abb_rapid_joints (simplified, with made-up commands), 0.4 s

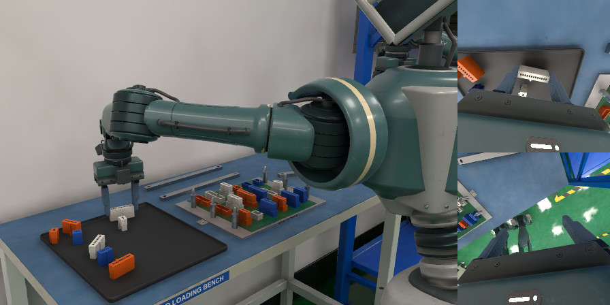R joints 120 74 -92 111 -72 112 -132, 363 -357 272, -1 0 -100, -12 -99 0, 110. L joints 97 51 -115 68 -78 73 10, 546 403 38, 0 -1 -100, -7 -100 0, 59. Torso joints 335. Base. Camera -439 720 483, 81 -52 -29, -54 -84 1
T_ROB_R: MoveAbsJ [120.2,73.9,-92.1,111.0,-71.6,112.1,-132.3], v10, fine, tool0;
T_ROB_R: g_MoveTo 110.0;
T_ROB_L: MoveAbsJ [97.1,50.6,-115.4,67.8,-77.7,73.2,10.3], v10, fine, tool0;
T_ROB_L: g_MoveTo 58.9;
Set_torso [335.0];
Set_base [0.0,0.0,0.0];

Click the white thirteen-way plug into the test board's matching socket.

T_ROB_L: MoveAbsJ [105.0,50.3,-116.7,71.9,-75.8,78.6,22.3], v200, fine, tool0;
T_ROB_L: g_MoveTo 49.0;
